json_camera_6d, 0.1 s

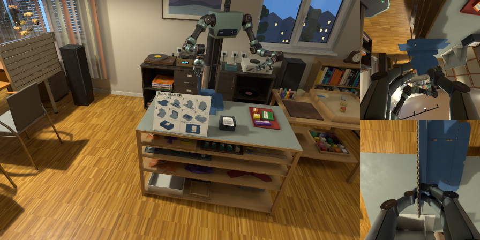R 163 -408 1902, -3 84 54, 100 7 -4, 0, tips 0 -7 145, 12 7 146, -12 6 146. L 763 -496 2056, -85 50 14, 6 36 -93, 30, tips 0 24 146, 12 -23 147, -12 -23 146. Base. Camera 1754, 3 -84 -54
{"right": {"position": [0.163, -0.408, 1.902], "rotation": [0.072, -0.542, 0.837, 0.997, 0.068, -0.042], "gripper": 0.000, "thumb": [0.000, -0.007, 0.145], "index": [0.012, 0.007, 0.146], "middle": [-0.012, 0.006, 0.146]}, "left": {"position": [0.763, -0.496, 2.056], "rotation": [0.517, 0.786, 0.339, 0.057, 0.363, -0.930], "gripper": 0.030, "thumb": [0.000, 0.024, 0.146], "index": [0.012, -0.023, 0.147], "middle": [-0.012, -0.023, 0.146]}, "base": [0.000, 0.000, 0.000]}

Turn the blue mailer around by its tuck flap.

{"right": {"position": [0.172, -0.398, 1.888], "rotation": [-0.094, -0.542, 0.835, 0.995, -0.019, 0.099], "gripper": 0.000, "thumb": [0.000, 0.021, 0.127], "index": [0.012, -0.015, 0.134], "middle": [-0.012, -0.017, 0.134]}, "left": {"position": [0.763, -0.496, 2.056], "rotation": [0.516, 0.787, 0.339, 0.057, 0.363, -0.930], "gripper": 0.030, "thumb": [0.000, 0.024, 0.146], "index": [0.012, -0.024, 0.147], "middle": [-0.012, -0.023, 0.146]}, "base": [0.000, 0.000, 0.000]}
